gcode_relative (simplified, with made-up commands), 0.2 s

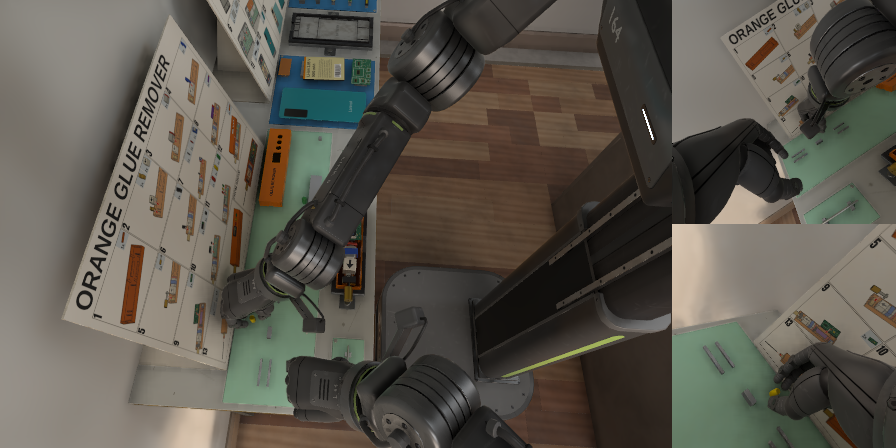R 494 134 23, 0 0 -100, 97 26 0, 15, tips 13 25 105, 20 54 106, 6 53 106, -8 34 55, -18 33 50. L 383 220 128, 0 -21 -98, -100 0 -1, 17, tips 13 -18 105, 13 -60 106, 6 -36 63, -8 -33 56, -18 -33 50. Base. Camera 369 298 687, 1 -45 -89, -100 -6 2

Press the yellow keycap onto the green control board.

T1 G91 G1 X-0.7 Y-0.1 Z-1.2 A0.0 B0.0 C0.0 S15.7
T2 G91 G1 X0.0 Y0.0 Z0.0 A0.0 B0.0 C0.0 S17.7
